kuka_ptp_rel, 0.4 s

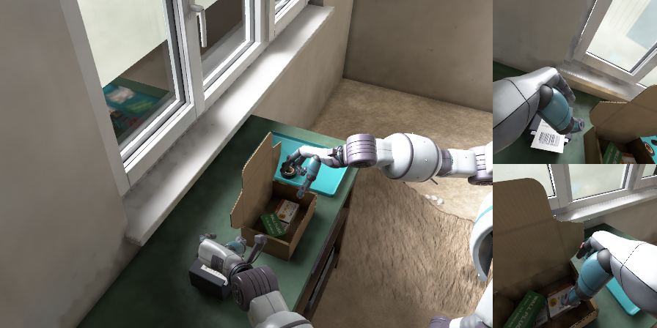R joints 29 34 -28 124 4 -70 92, 652 -138 874, 36 49 -79, 81 -58 0, 67, tips 22 -2 154, 21 117 155, 9 54 92. L joints 27 48 -21 116 38 -36 79, 683 198 924, 29 -78 -56, -93 -36 1, 32, tips 22 -22 153, 21 -94 154, 8 -54 93. Torso joints 501. Camera 230 791 1886, 40 -62 -68, -85 -52 -2

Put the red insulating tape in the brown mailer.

R: PTP_REL {A1 2.66, A2 5.28, A3 2.52, A4 -7.29, A5 9.59, A6 8.52, A7 -4.51}
R: GRIP(66.9)
L: PTP_REL {A1 0.04, A2 0.00, A3 -0.04, A4 -0.09, A5 0.06, A6 0.04, A7 -0.04}
L: GRIP(32.0)
